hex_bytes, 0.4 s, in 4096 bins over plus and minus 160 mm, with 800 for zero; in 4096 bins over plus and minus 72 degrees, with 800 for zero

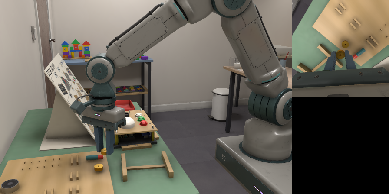R -112 349 670, 0 100 0, -87 0 49, 23. Base. Camera 423, 0 29 96, 100 0 0

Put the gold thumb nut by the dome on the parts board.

A4C6B39FF7FB809BB4FF7800800800
